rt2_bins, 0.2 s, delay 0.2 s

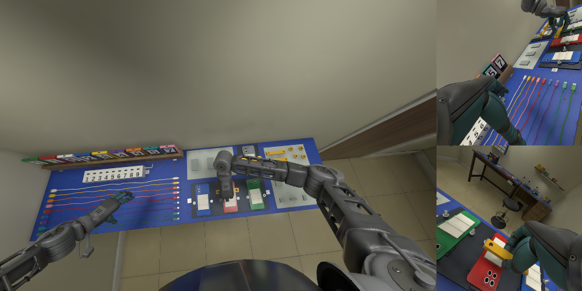R 261 -64 86, 0 0 -100, -100 4 0, 16, tips 15 31 124, 24 62 125, 6 62 125, -10 43 56. L 252 414 155, 0 0 -100, -82 57 0, 96, tips 15 12 123, 21 -106 124, 4 -106 125, -13 -107 122. Base. Head -9 69. Camera 215 -8 864, 36 -5 -93, -15 -99 0

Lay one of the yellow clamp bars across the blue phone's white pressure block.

0 119 163 127 128 128 128 252 128 128 128 128 128 128 128 128 128 128 128 128 128 128 128 128 128 128 0 128 128 128 128 128 128 128 128 128 128 128 128 128 128 128 128 128
